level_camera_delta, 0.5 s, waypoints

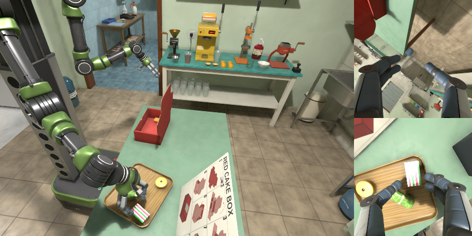R -125 676 348, 19 97 -17, -65 -1 -76, 47, tips 0 -33 145, 12 32 147, -12 32 146. L -119 572 1242, 67 64 -36, -6 54 84, 51, tips 0 35 145, 12 -34 147, -12 -33 146. Base. Camera 1534, 2 61 79, 100 -4 0

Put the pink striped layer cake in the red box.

R498551502501495498501t500500500i500500500m500500500 L500500500500500500501t500500500i500500500m500500500 B500500500
